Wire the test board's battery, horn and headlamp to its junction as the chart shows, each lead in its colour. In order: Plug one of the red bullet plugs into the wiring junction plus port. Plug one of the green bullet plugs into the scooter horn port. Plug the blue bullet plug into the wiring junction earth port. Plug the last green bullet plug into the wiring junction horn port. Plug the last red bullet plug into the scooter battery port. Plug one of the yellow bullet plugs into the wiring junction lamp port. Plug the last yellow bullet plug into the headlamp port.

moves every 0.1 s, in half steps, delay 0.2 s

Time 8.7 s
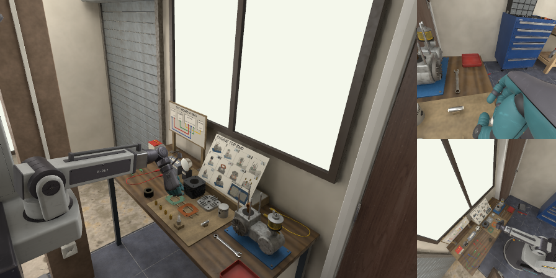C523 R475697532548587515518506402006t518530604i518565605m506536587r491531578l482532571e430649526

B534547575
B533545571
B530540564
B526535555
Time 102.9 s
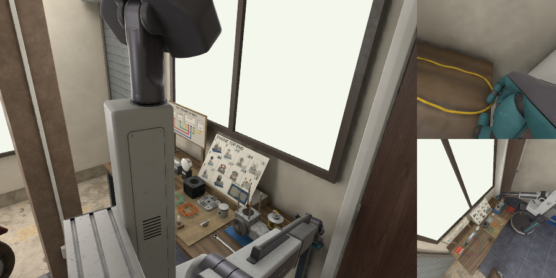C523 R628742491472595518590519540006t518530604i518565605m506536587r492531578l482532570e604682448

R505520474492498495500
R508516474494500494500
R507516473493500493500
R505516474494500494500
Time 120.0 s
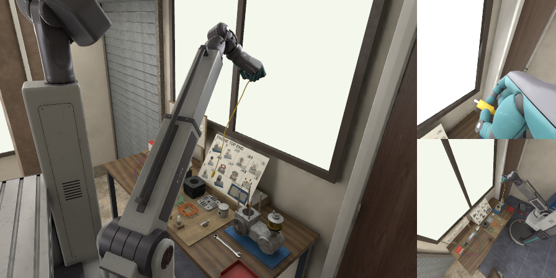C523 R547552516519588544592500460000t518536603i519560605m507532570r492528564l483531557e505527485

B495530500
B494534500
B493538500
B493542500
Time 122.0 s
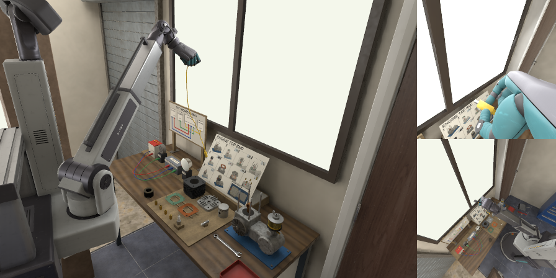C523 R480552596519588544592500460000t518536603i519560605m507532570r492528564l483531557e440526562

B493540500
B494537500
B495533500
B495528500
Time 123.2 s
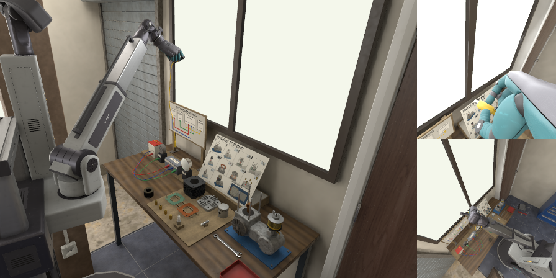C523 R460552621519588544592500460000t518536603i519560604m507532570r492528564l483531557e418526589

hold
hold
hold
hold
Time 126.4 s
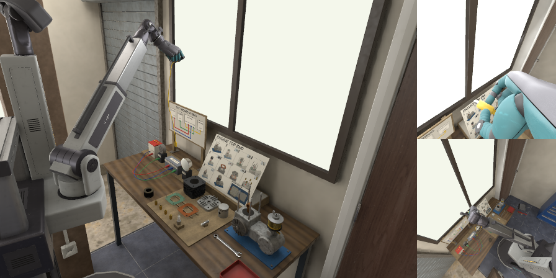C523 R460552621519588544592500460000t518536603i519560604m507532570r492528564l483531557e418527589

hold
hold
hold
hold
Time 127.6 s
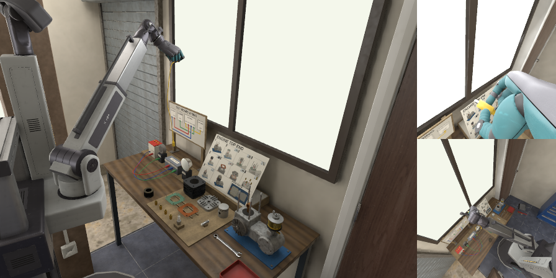C523 R460552621519588544592500460000t518536603i519560604m507532570r492528564l483531557e418527589

hold
hold
hold
hold
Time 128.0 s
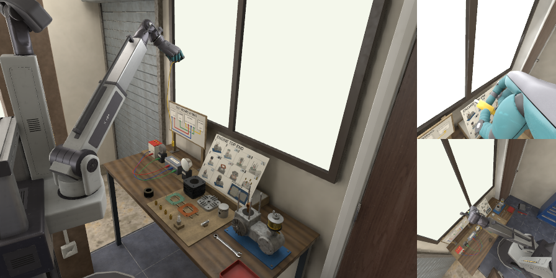C523 R460552621519588544592500460000t518536603i519560604m507532570r492528564l483531557e418527589

hold
hold
hold
hold
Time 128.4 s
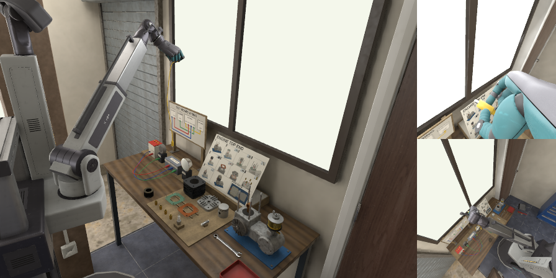C523 R460552621519588544592500460000t518536603i519560604m507532570r492528564l483531557e418527589

hold
hold
hold
hold
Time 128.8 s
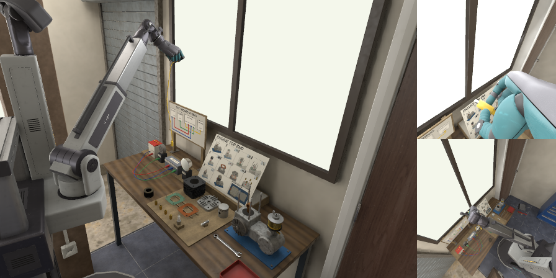C523 R460552621519588544592500460000t518536603i519560604m507532570r492528564l483531557e418527589

hold
hold
hold
hold
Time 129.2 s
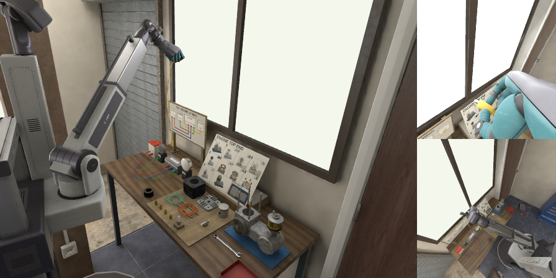C523 R460552621519588544592500460000t518536603i519560604m507532570r492528564l483531557e418527589

hold
hold
hold
hold
hold
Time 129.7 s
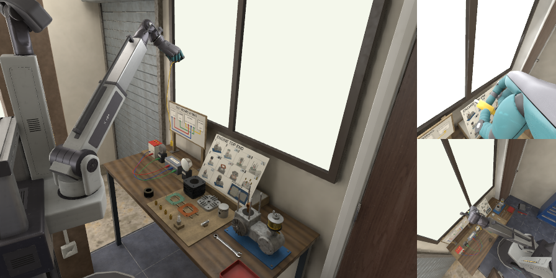C523 R460552621519588544592500460000t518536603i519560604m507532570r492528564l483531557e418527589

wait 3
R503504498
R504524500
R503550501
R503580501
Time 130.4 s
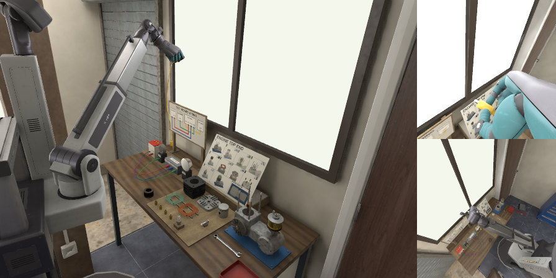C523 R460552621519588544592500460000t518536603i519560604m507532570r492528564l483531557e418527589

R502600499
R500610500
R500610500t501506497i502492496
R501610502t501508496i502491495
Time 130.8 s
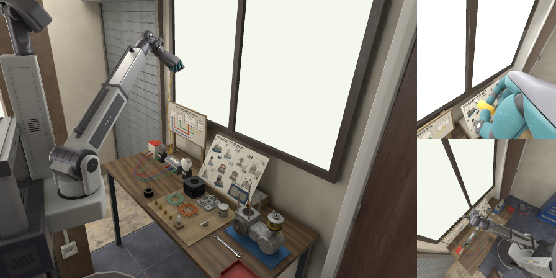C523 R460568621519588544592500460000t519536603i519560604m507532570r492528564l483531557e417541588

R503610501t501509495i502490494
R502608499t501510495i502488493
R502604499t501512494i502487492
R500584500t501512493
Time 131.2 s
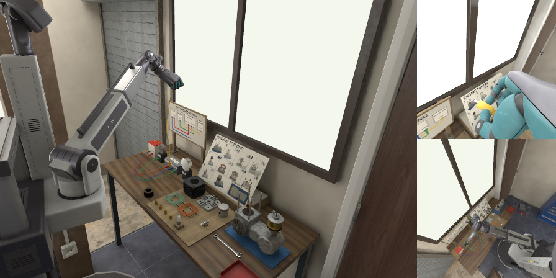C523 R459591622519588544592500460000t518536603i519559604m507532570r492528564l483531557e416562587

R502558499
R502530499t502513492
Rt502511493i498490494
Rt502507495i497494497
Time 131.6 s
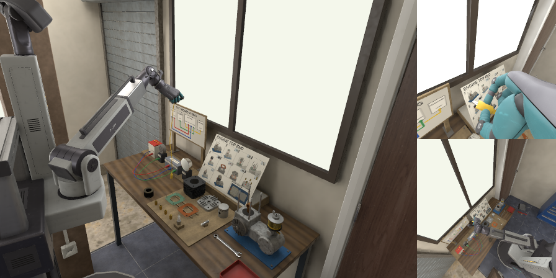C523 R459609622519588544592500460000t517536604i523558604m507532570r492528564l483531557e416578586

Rt503506496i498496498
hold
Rt501505496
hold
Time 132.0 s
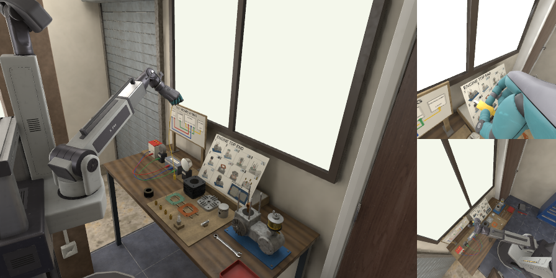C523 R459611622519588544592500460000t518536604i519559604m507532570r492528564l483531557e415579586

hold
hold
hold
hold
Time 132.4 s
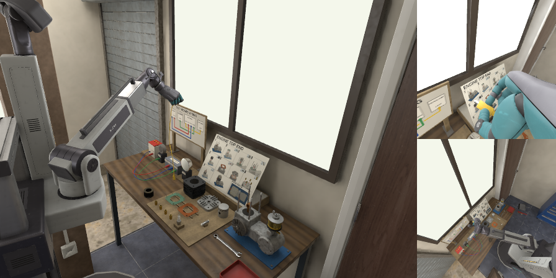C523 R459611622519588544592500460000t520536604i519559604m507532570r492528564l483531557e416579586

hold
hold
hold
hold
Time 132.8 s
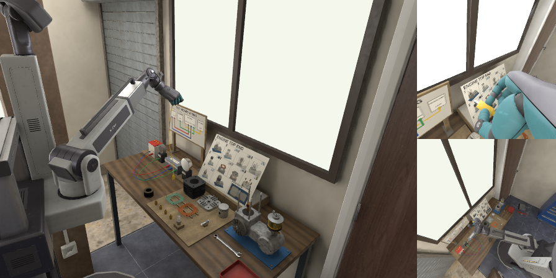C523 R459611622519588544592500460000t519536604i519559604m507532570r492528564l483531557e416579586

hold
hold
hold
hold
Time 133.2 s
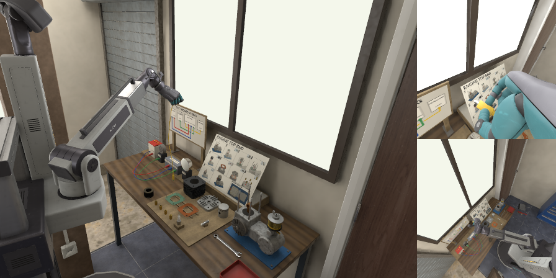C523 R459611622519588544592500460000t519536604i519559604m507532570r492528564l483531557e416579586

hold
hold
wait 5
R503502498t499506496
R503514498498500501500
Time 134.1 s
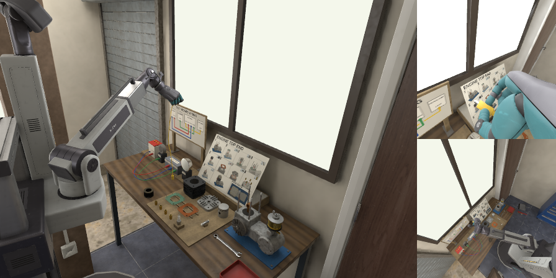C523 R459611622519588544592500460000t519536604i519559604m507532570r492528564l483531557e416579586

R502528499495502503500
R500544500493504504500
R500558500491504505500
R496564498491504505500
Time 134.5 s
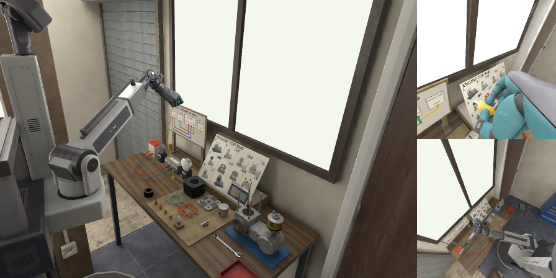C523 R459615622519589541591500459000t519536604i519559604m507532570r492528564l483531557e416581587

R488564496491504505500t500507495i501494497
R474562492493506504500t500509494i501493496
R462560488497506502500t500507494i501494497
R453558484498506501500t500509494i501493497
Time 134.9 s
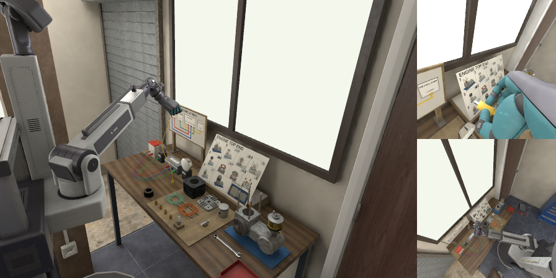C523 R457627621517592536590500457000t518536604i519559604m507532570r492528564l483531557e415591589

R448556485498506501500t501510493i502492496
R447556483498508501500t501511492i502490495
R447556483498508501500t501513491i502489494
R447558486501508502500
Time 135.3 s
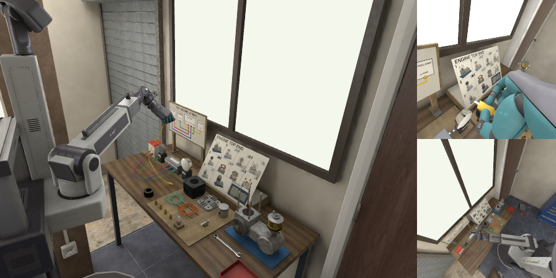C523 R446641618519592534588500452000t518536604i519559604m507532570r492528564l483531557e406601588

R449560489501508502500t501513490
R452564494498508501500
R454568498498508501500
R457572503499508503500
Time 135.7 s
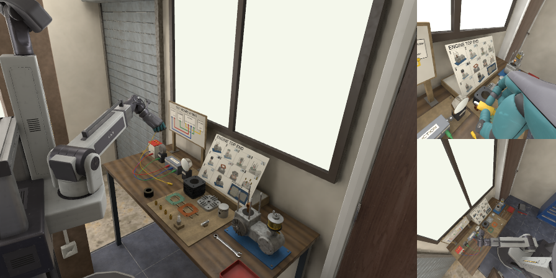C523 R434653615521592533585500447000t518536604i519558604m507532570r492528564l483531557e396612586

R462574507499508503500
R467576515499508503500
R472578519501510502500
R474582523501510502500
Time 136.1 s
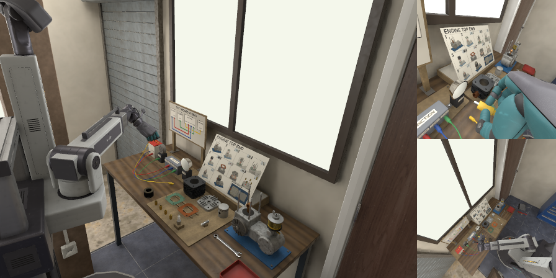C523 R425669616523592531581500442000t518536604i519558604m507532570r492528564l483531557e388624589

R478582525498510501500
R482580528497508499500
R487578532497508499500
R493578535496506498500
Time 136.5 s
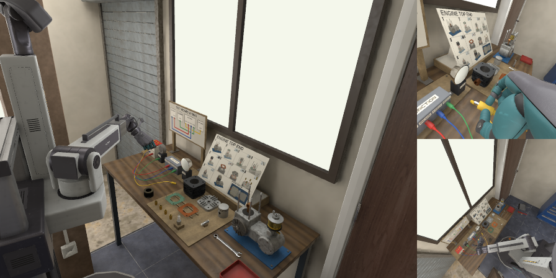C523 R419687622525592529577499436000t518536604i519558604m507532570r492528564l483531557e383638596

R500576538494506494500
R507570542493504493500
R514566546492502491500
R522562548490500487500
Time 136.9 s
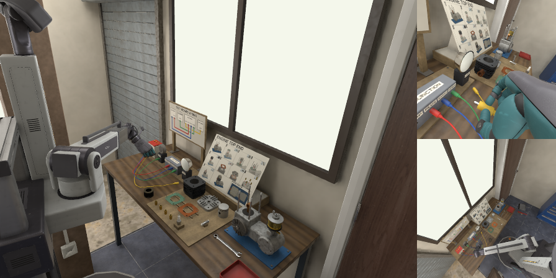C523 R418703629530592524573494432000t518537604i519558604m507532570r492528564l483531557e380654607

R527558549487498487500
R531554551487498487500t502514489
R532554548489498486500
R530552542493498488500
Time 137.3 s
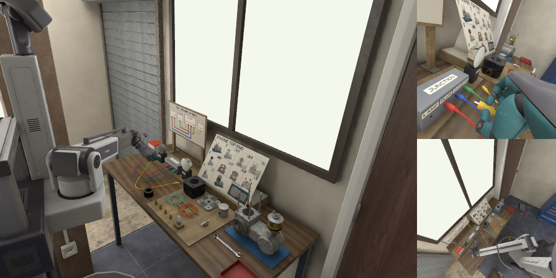C523 R423716639538591516572482433000t518537604i519558604m507532570r492528564l483531557e381669621

R531548535496498493500
R526540524
R518526515t501513490i501492496
R510512505500500500500t501511491i501493497
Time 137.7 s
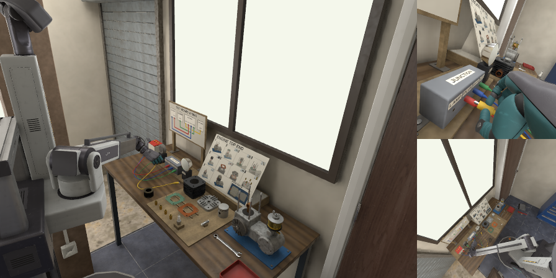C523 R429727648545589512571473435000t518537604i519558604m507532570r492528564l483531557e384682632

Rt501507493i501497499
Rt500506494
hold
Ri501494497
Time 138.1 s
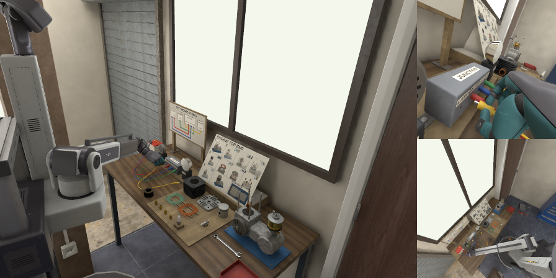C523 R430729649545589512571473435000t519537604i519560605m507532570r492528564l483531557e386686635

hold
hold
R500498500
hold
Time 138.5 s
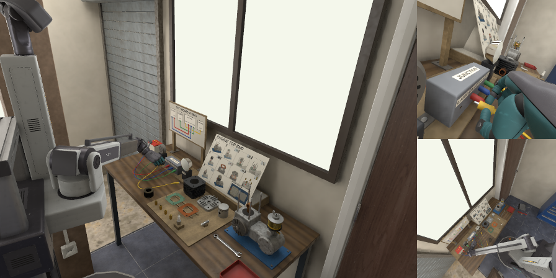C523 R430729649545589512571473435000t518537603i519560605m507532570r492528564l483531557e386686635

hold
hold
R502504503505504504500
R501510509511508507500t500505496
R501514513517512513500
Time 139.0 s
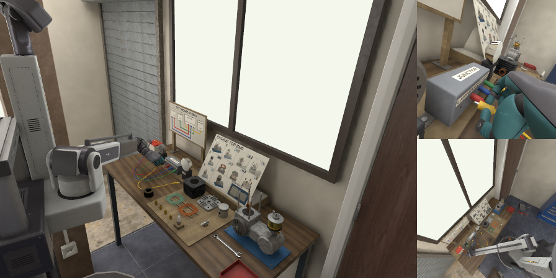C523 R430729649545589512571473435000t518537603i519560605m507532570r492528564l483531557e386686635

R499516514521514515500
R502514515519512512500t501506496i501493497
R506510513514510508500t501505496i501494497
R510504513i500494497
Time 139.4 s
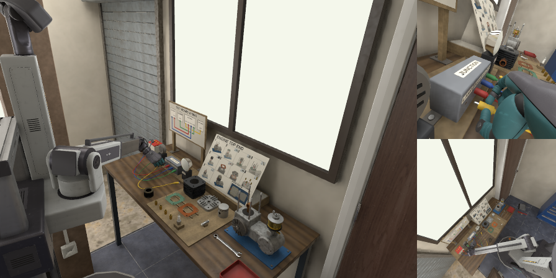C523 R430732652539590518567486427000t518537603i519560605m507532570r492528564l483531557e388685636

R512500509
R510500505501500502500
R508500505
R507500503t500506496
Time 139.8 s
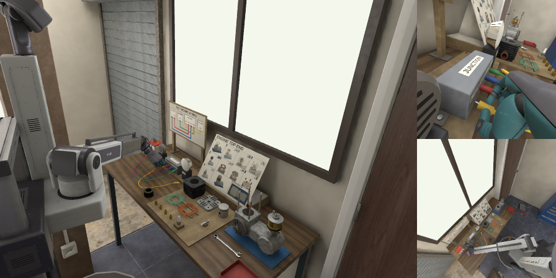C523 R431734655537590522564492424000t519537603i519560605m507532570r492528564l483531557e391684639

Rt501507495i502492496
Rt501509494i502491495
Rt501510494i502490495
R504500502t502513492i502487493l500500501
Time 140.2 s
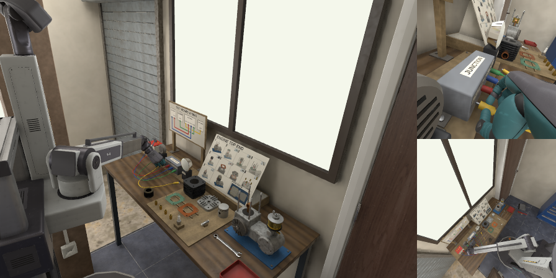C523 R431733655537590523564493423000t518537603i519560604m507532570r492528564l483531557e392684639

R504498502498498504500t503518487i504483489
R504498502494498506500t503519486i503483489
Rt504521485i503482489
Rt504521484i504483489
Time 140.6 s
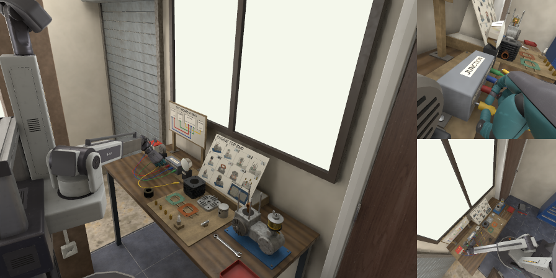C523 R431733655536591522564493424000t518537604i520558603m507532570r492528564l483531557e392684639

hold
R505500501
R507500503
R509500504
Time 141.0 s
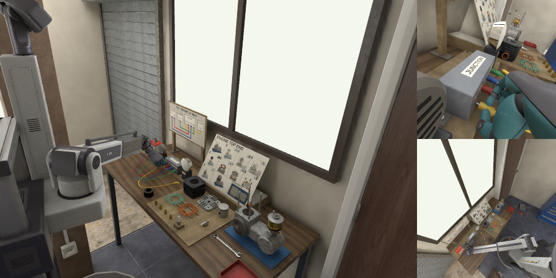C523 R431733655534592521565493424000t518537605i519557603m507532570r492528564l483531557e392683640

hold
R508502505
R508502505t504521482l501500500
hold
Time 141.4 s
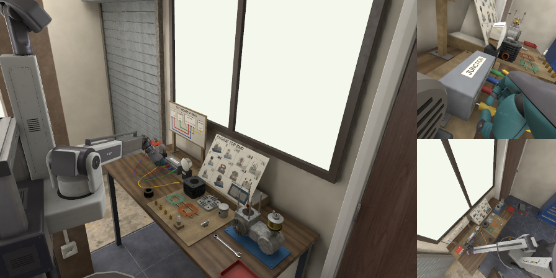C523 R431733655534592521565493424000t517537604i519557603m507532570r492528564l483531557e392683640

hold
hold
R504502500t504520483i503485491
R501502497t504519484i503486492
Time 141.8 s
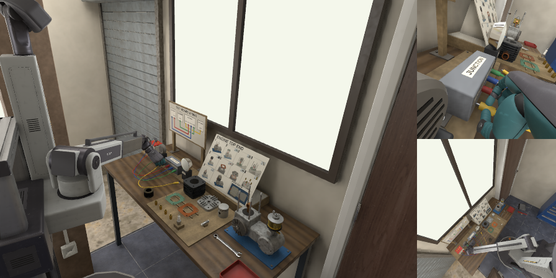C523 R431733656535591521565493424000t517537605i519557603m507532570r492528563l483531556e392683640

R495502491t504518485i503487493
R490500487t503517485i502488494
R486500485t502515487i502490496
R486498485t502511490i501495498m500500499
